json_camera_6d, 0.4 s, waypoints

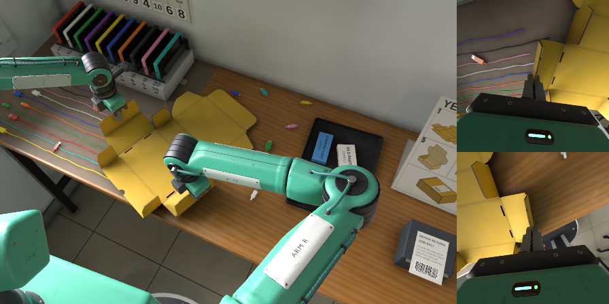R -94 111 1048, 4 51 86, 68 61 -40, 2. L -343 -110 1191, 3 51 86, 68 62 -39, 2. Base. Camera 1044, -4 -51 -86
{"right": {"position": [-0.094, 0.111, 1.048], "rotation": [0.732, -0.600, 0.323, 0.680, 0.613, -0.402], "gripper": 0.002}, "left": {"position": [-0.343, -0.110, 1.191], "rotation": [0.730, -0.597, 0.334, 0.683, 0.618, -0.390], "gripper": 0.002}, "base": [0.000, 0.000, 0.000]}

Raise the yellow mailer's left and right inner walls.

{"right": {"position": [-0.124, 0.066, 1.033], "rotation": [0.732, -0.601, 0.322, 0.680, 0.616, -0.397], "gripper": 0.000}, "left": {"position": [-0.316, -0.104, 1.143], "rotation": [0.730, -0.596, 0.336, 0.683, 0.614, -0.395], "gripper": 0.000}, "base": [0.000, 0.000, 0.000]}
